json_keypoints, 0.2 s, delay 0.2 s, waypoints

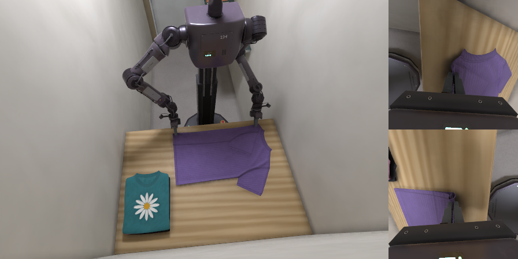R 293 -295 811, 50 -1 -87, -87 3 -50, 3. L 308 304 809, 51 -1 -86, 86 -2 51, 3. Base. Camera 1002 -209 2075, -50 4 -87, 13 99 -3
{"right": {"points": [233.1, -293.5, 914.7, 303.1, -294.9, 816.6, 283.0, -294.3, 805.0]}, "left": {"points": [246.8, 304.7, 912.6, 317.7, 303.7, 815.1, 297.6, 304.3, 803.3]}, "base": [0.0, 0.0, 0.000]}

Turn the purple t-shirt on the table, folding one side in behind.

{"right": {"points": [227.9, -292.8, 907.2, 296.4, -294.2, 808.2, 278.9, -293.6, 798.1]}, "left": {"points": [240.4, 305.2, 905.2, 311.7, 304.0, 808.0, 293.2, 304.5, 796.9]}, "base": [0.4, -0.5, 0.001]}
